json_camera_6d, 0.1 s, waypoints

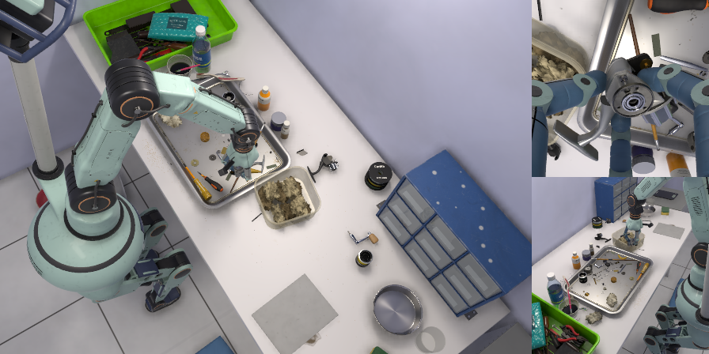R -75 -25 1548, -7 44 90, -38 -84 38, 27, tips 0 -20 145, 21 12 145, -18 11 145. Camera 1513, 7 -45 -89
{"arm": {"position": [-0.075, -0.025, 1.548], "rotation": [-0.923, 0.311, -0.225, -0.377, -0.845, 0.379], "gripper": 0.027, "thumb": [0.000, -0.020, 0.145], "index": [0.021, 0.012, 0.145], "middle": [-0.018, 0.011, 0.145]}}

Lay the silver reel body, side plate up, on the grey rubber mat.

{"arm": {"position": [-0.063, -0.001, 1.537], "rotation": [-0.953, 0.236, -0.190, -0.295, -0.865, 0.406], "gripper": 0.012, "thumb": [0.000, -0.009, 0.141], "index": [0.007, 0.002, 0.138], "middle": [-0.006, 0.005, 0.139]}}
